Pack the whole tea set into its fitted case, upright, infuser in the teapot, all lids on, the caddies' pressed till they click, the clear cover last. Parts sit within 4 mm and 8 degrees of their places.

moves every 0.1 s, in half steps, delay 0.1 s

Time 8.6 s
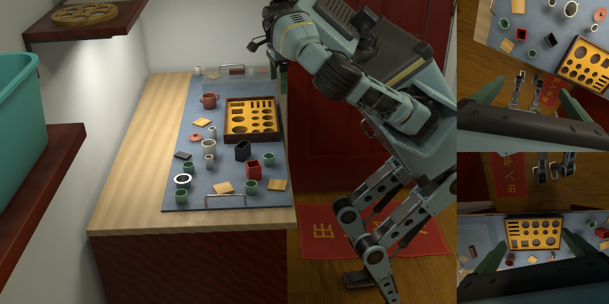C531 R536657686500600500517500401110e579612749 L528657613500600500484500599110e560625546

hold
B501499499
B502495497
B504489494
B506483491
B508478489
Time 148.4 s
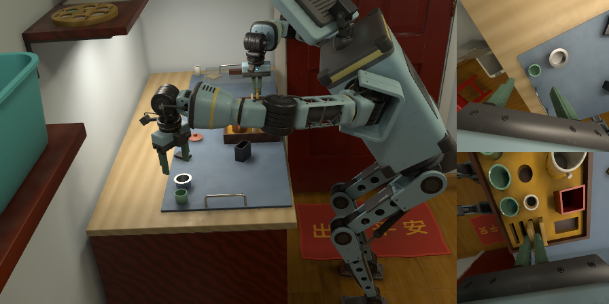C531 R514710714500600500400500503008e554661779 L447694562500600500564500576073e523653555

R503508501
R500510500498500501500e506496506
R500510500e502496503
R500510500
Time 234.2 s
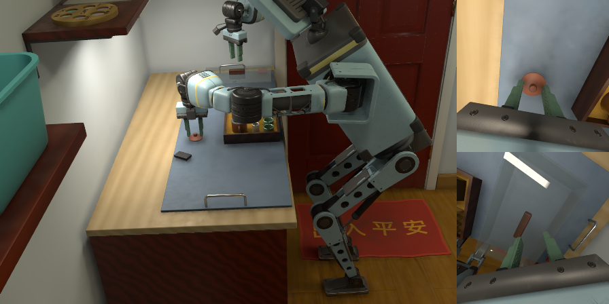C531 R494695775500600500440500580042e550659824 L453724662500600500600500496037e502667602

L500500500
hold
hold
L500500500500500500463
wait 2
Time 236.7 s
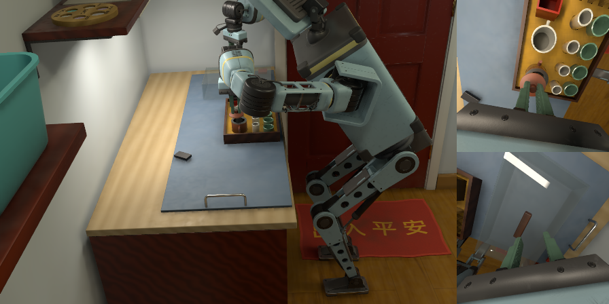C531 R494695775500600500440500580042e550659824 L493703662499600500600501496014e510654587

L503512501
hold
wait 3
L501502502
L502504503
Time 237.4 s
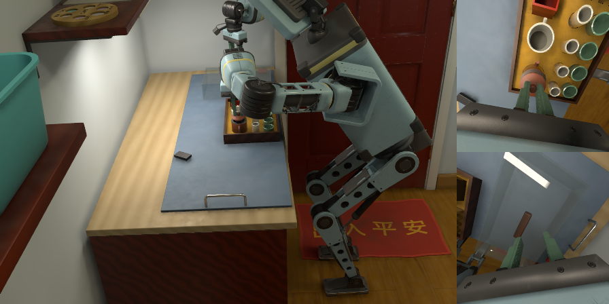C531 R494695775500600500440500580042e550659824 L494705662500600500600500496014e510655586

L500508504
L499510503
L500512500
L500512500
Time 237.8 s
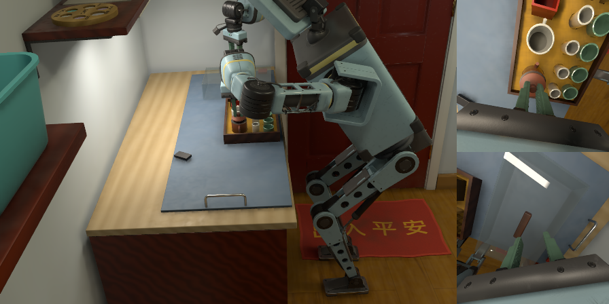C531 R494695775500600500440500580042e550659824 L494707663500600500600500496014e510656587

L500510500
L500508500
hold
hold
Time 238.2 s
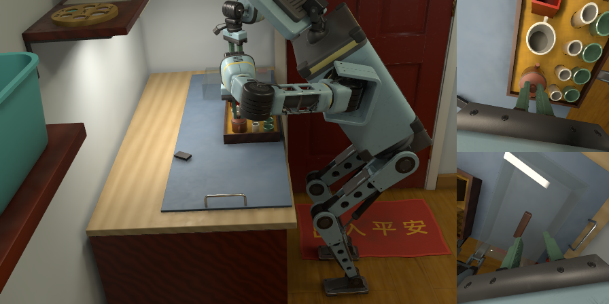C531 R494695775500600500440500580042e550659824 L494709663500600500600500496014e509657587

L500500500
hold
hold
hold
L500500500500500500516
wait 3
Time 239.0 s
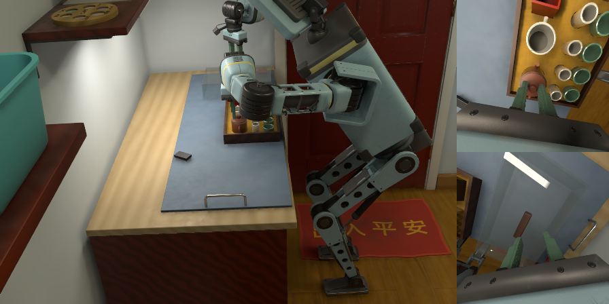C531 R494695775500600500440500580042e550659824 L494709663500600500600500496029e509657587

hold
hold
L499486498500500500525
L494472494500496500500
L478460485500486500500
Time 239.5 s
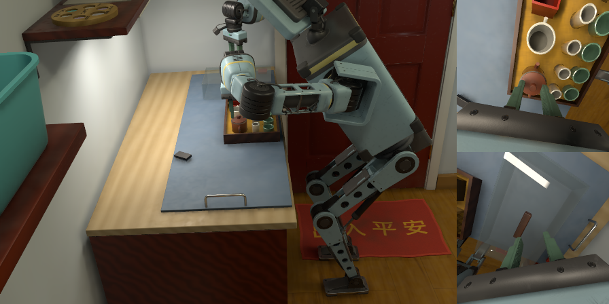C531 R494695775500600500440500580042e550659824 L494707663500600500600500496041e509656587

L457458472500476500500
L433478455500462500500
L415506442500450500500e510504481
L407526437500446500500
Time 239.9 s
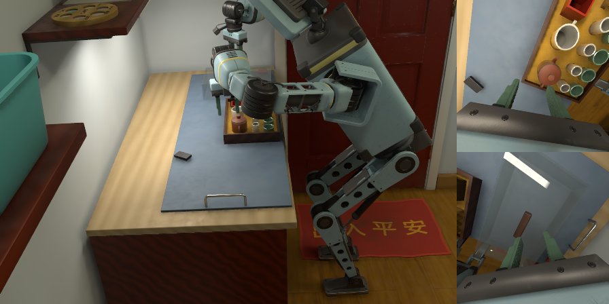C531 R495695775500600500440500580042e550659824 L485700657500600500599500513055e511654584

L407532437500446500500
L407536437498444501500
L407538437498446501500
L408538439499446503500e490518510
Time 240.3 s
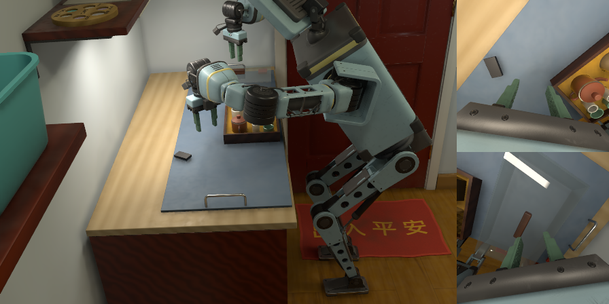C531 R494695775500600500440500580042e550659824 L463707642501600500583500556055e512658581

L412540442499448503500e488514516
L427536452501458502500
L445534464501470502500
L468528479499482503500
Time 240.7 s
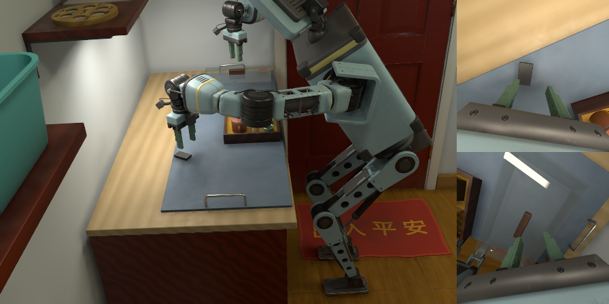C531 R494695775500600500440500580042e550659824 L446715630501600501559499581055e510662584

L486520492498492501500
L495510498
hold
hold
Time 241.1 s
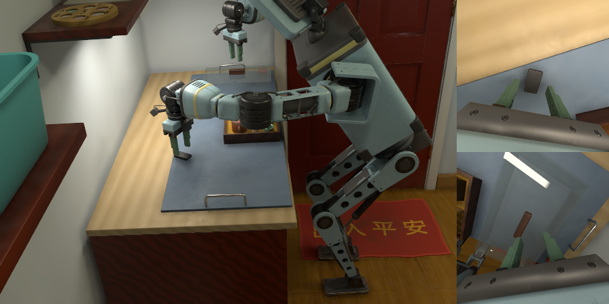C531 R494695775500600500440500580042e550659824 L443719628500600500554500584055e508664586

hold
L500500500500498500500
hold
hold
L500510500
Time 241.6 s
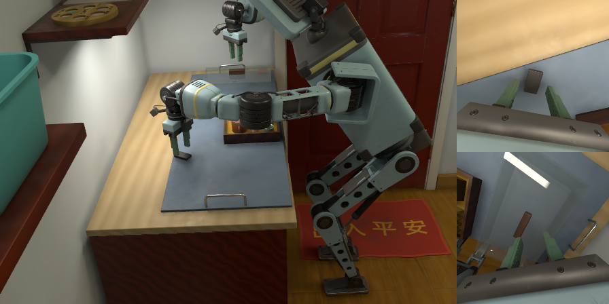C531 R494695775500600500440500580042e550659824 L443719628500600500553500585055e508664586

L500518500500502500500
L500524500
L500526500
L500520500
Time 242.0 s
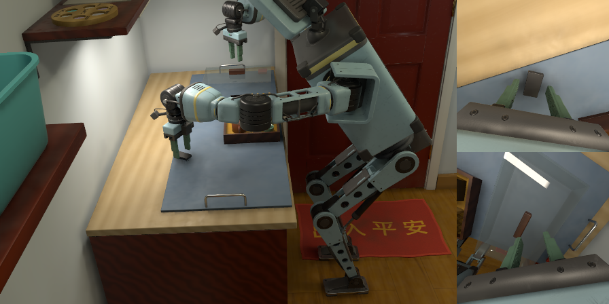C531 R494695775500600500440500580042e550659824 L443723628500600500554500584055e508666586

L500512500
hold
hold
hold
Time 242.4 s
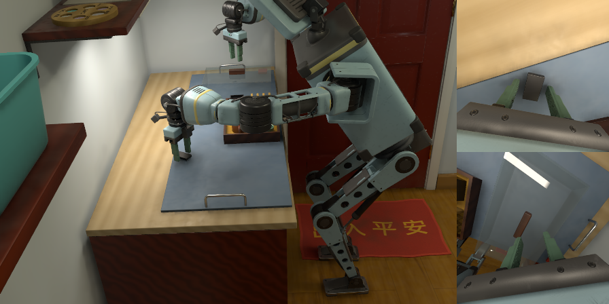C531 R494695775500600500440500580042e550659824 L443725628500600500554500584055e508667586

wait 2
L500502500500500500460
L500502500500500500460
L500500500500500500460
L500500500500500500465
hold
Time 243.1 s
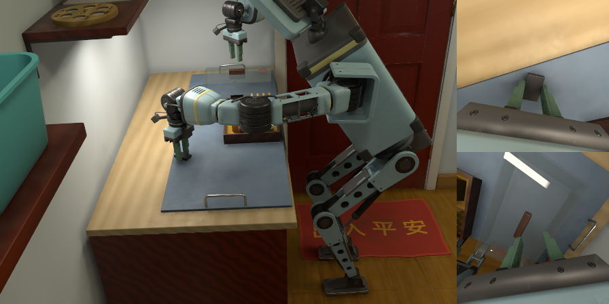C531 R494695775500600500440500580042e550659824 L443725628500600500554500584032e508668586

hold
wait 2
L501486502
L503472505
L511456519500496500500e500472504
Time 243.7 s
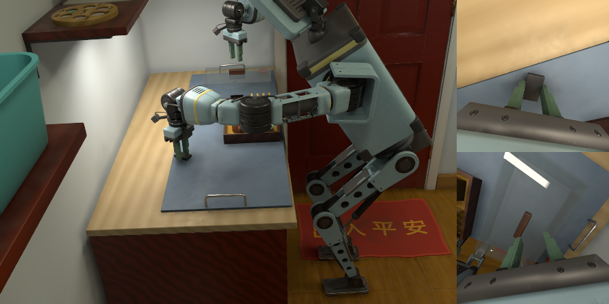C531 R494695775500600500440500580042e550659824 L443725628500600500554500584031e508667586

L522448538500494500500
L537448566500488500500
L550462589502484499500
L557472601500482500500e490478531
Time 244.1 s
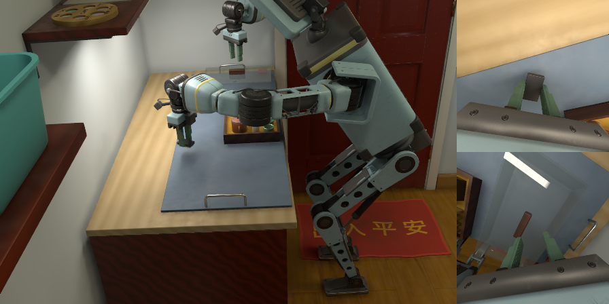C531 R494695775500600500440500580042e550659824 L448714636500600500549500587031e508662587

L558480603500482500500e488478536
L561484604501482497500e486482545
L559484605502482499500e484484553
L559488605500482500500e485482559
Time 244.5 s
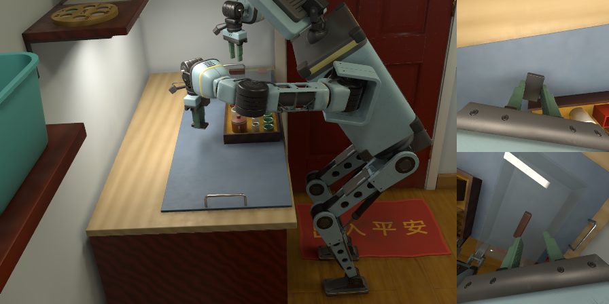C531 R494695775500600500440500580042e550659824 L460709658500600500537500593031e506657595

L558484603500482500500
L558484603500482500500
L558484603502482499500
L559484605502482499500e495480581
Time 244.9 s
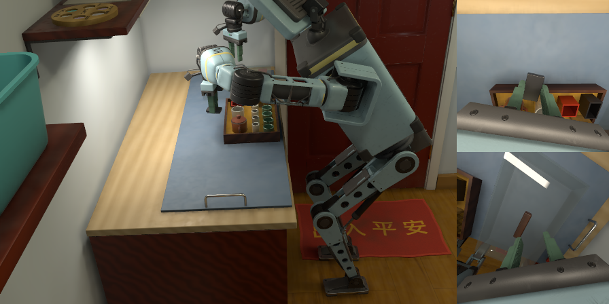C531 R494695775500600500440500580042e550659824 L473706681500600500525500597031e503654609

L559486605500482500500e501476584
L558488603500482500500
L555494598500482500500
L543504581500486500500
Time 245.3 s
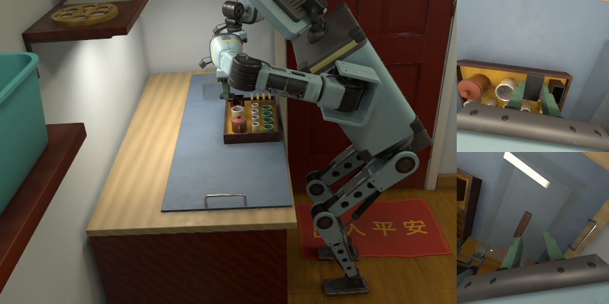C531 R495695775500600500440500580042e550659824 L486703703500600500511500599031e502650627

L533516559502490499500
L519520533503494501500
L507518512
L501512502
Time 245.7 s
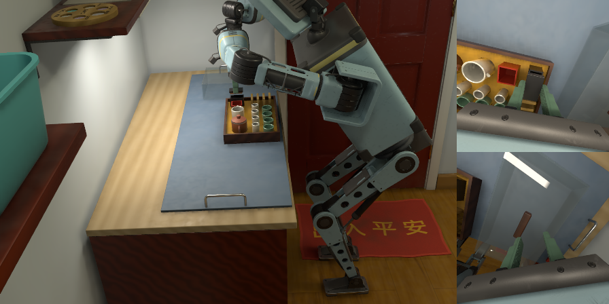C531 R494695775500600500440500580042e550659824 L493706717500600500503500600031e503651639

hold
hold
hold
hold
L502502499495500496500
